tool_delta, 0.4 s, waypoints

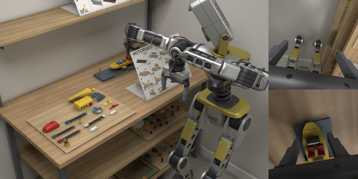R 2 1130 2181, 0 100 1, 66 1 -75, 61. L 194 878 1357, 0 100 0, -71 0 70, 110. Base. Camera 1200, 1 54 84, 100 -2 0

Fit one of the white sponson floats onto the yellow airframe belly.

R498501473500500500500 L500500500 B500500500
